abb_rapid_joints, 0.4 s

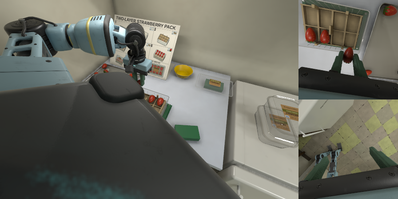R joints 9 109 14 132 105 -79 44, 330 -373 200, 0 0 -100, 0 -100 0, 110. L joints 87 89 -71 121 -93 87 -124, 357 452 123, 1 1 -100, -42 91 1, 26. Torso joints 462. Base. Head 53 50. Camera 124 62 526, 39 52 -76, 80 -60 0
T_ROB_R: MoveAbsJ [8.6,108.7,13.6,131.9,105.2,-79.5,44.5], vmax, fine, tool0;
T_ROB_R: g_MoveTo 110.0;
T_ROB_L: MoveAbsJ [87.1,89.2,-71.1,120.7,-92.9,87.0,-124.0], vmax, fine, tool0;
T_ROB_L: g_MoveTo 26.1;
Set_torso [462.3];
Set_base [0.0,0.0,0.0];
Set_head [53.2,49.6];

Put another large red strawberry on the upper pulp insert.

T_ROB_R: MoveAbsJ [8.7,108.6,13.6,131.9,105.2,-79.5,44.5], vmax, fine, tool0;
T_ROB_L: MoveAbsJ [94.7,85.6,-80.4,125.4,-94.1,86.2,-112.3], vmax, fine, tool0;
T_ROB_L: g_MoveTo 24.1;
Set_base [-0.1,0.0,0.0];
